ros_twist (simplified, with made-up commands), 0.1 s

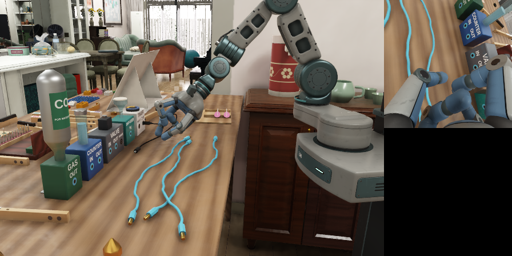R 558 -133 71, 67 29 -68, 41 -91 2, 19, tips 0 -14 158, 21 0 125, 0 24 158, 23 0 99. Base. Camera 616 820 380, -14 -95 -29, -99 15 0

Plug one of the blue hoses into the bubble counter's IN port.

twist: {linear: {x: -0.009, y: 0.235, z: -0.001}, angular: {x: -0.01, y: 0.03, z: 0.63}}
gripper: {position: 0.019}
thumb: {thumb_x: 0.000, thumb_y: 0.000, thumb_z: 0.000}
index: {index_x: 0.000, index_y: 0.000, index_z: 0.000}
middle: {middle_x: 0.000, middle_y: 0.000, middle_z: 0.000}
ring: {ring_x: 0.000, ring_y: 0.000, ring_z: 0.000}
cmd_vel: {linear: {x: 0.000, y: 0.000}, angular: {z: 0.00}}
